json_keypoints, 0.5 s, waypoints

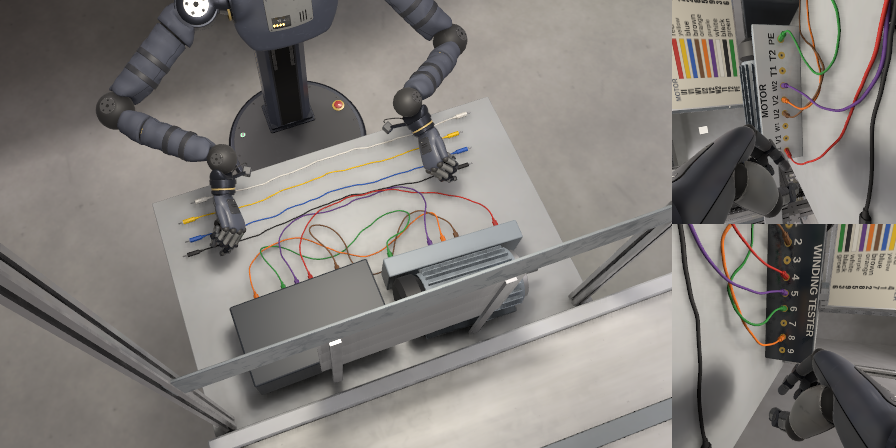R 617 -360 94, 38 -68 -63, 89 45 6, 9, tips 15 30 125, 16 64 126, 6 43 74, -10 40 66, -22 39 60. L 622 274 93, 41 67 -62, -88 47 -7, 8, tips 15 -31 124, 16 -63 125, 6 -44 74, -10 -40 66, -21 -39 59. Base. Camera 1278 -254 1688, -36 11 -93, 33 94 -2
{"right": {"points": [571.3, -278.0, 168.6, 604.6, -366.0, 92.7, 630.2, -353.2, 94.5], "thumb": [15.2, 29.7, 124.6], "index": [15.7, 63.5, 125.8], "middle": [6.3, 43.3, 74.3], "ring": [-9.8, 40.2, 65.9], "little": [-21.5, 39.4, 59.5]}, "left": {"points": [573.6, 193.6, 167.7, 610.0, 280.6, 92.1, 634.5, 267.6, 94.1], "thumb": [15.2, -30.7, 124.1], "index": [15.7, -63.2, 125.1], "middle": [6.2, -43.8, 74.3], "ring": [-9.6, -39.9, 65.9], "little": [-20.9, -39.0, 59.2]}, "base": [0.0, 0.0, 0.000]}

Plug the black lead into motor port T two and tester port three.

{"right": {"points": [569.4, -320.9, 139.5, 566.5, -413.1, 61.3, 595.0, -412.0, 64.2], "thumb": [15.3, 29.7, 124.5], "index": [15.4, 62.7, 125.8], "middle": [6.2, 43.4, 73.5], "ring": [-9.9, 40.2, 65.7], "little": [-21.3, 39.4, 59.6]}, "left": {"points": [569.9, 223.1, 139.1, 569.3, 315.2, 60.8, 597.2, 313.5, 63.7], "thumb": [15.2, -30.6, 124.1], "index": [15.4, -62.9, 125.2], "middle": [6.1, -43.7, 74.3], "ring": [-9.7, -39.9, 65.7], "little": [-21.1, -39.1, 58.9]}}
